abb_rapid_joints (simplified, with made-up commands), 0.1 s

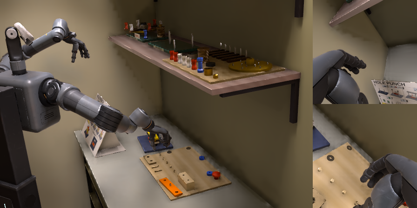R joints -28 77 -9 120 19 -50 81, 437 -471 950, 2 -1 -100, 85 -52 2, 47, tips 17 15 124, 26 79 125, 6 78 125, -13 40 66. L joints 82 58 -44 116 71 -102 69, 556 87 1357, 0 0 -100, -100 0 0, 96, tips 17 13 122, 29 -106 123, 6 -107 125, -18 -107 121. Torso joints 782. Base. Camera -1045 -1360 1779, 81 49 -33, 49 -87 -7
T_ROB_R: MoveAbsJ [-28.1,77.3,-9.1,119.7,19.0,-50.3,80.9], v10, fine, tool0;
T_ROB_R: g_MoveTo 47.1;
T_ROB_R: Set_thumb [16.5,14.9,124.0];
T_ROB_R: Set_index [26.4,78.5,125.2];
T_ROB_R: Set_middle [5.6,78.5,125.0];
T_ROB_R: Set_ring [-13.1,40.3,66.3];
T_ROB_L: MoveAbsJ [81.8,57.7,-44.1,116.5,70.7,-101.7,69.1], v10, fine, tool0;
T_ROB_L: g_MoveTo 96.0;
T_ROB_L: Set_thumb [16.9,12.7,121.9];
T_ROB_L: Set_index [29.1,-106.0,123.5];
T_ROB_L: Set_middle [5.6,-106.9,124.6];
T_ROB_L: Set_ring [-18.0,-107.0,121.0];
Set_torso [782.2];
Set_base [0.0,0.0,0.0];

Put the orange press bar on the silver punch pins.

T_ROB_R: MoveAbsJ [-41.1,76.3,-1.1,119.2,16.0,-44.3,82.3], v600, fine, tool0;
T_ROB_R: g_MoveTo 47.2;
T_ROB_R: Set_thumb [16.6,14.7,124.0];
T_ROB_R: Set_index [26.2,78.6,125.2];
T_ROB_R: Set_middle [5.6,78.6,125.0];
T_ROB_R: Set_ring [-13.3,39.9,66.4];
T_ROB_L: MoveAbsJ [81.8,57.8,-44.2,116.5,70.6,-101.6,69.2], v10, fine, tool0;
